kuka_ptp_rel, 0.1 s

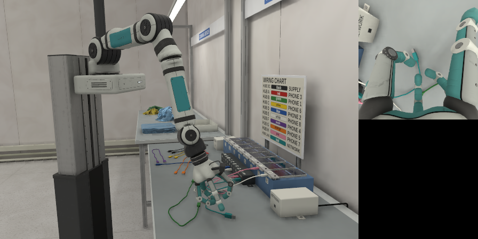R joints 29 74 89 123 13 33, 608 -247 915, 43 -2 -90, -90 4 -43, 30, tips 0 -23 133, 109 -35 133, 14 19 133, -13 18 133, -113 -36 129. Torso joints 994. Base. Camera 758 -1249 1366, -27 95 -16, 96 27 -3

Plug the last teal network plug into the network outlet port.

PTP_REL {A1 -0.64, A2 -0.07, A3 0.45, A4 5.48, A5 -0.08, A6 -2.69}
GRIP(29.7)
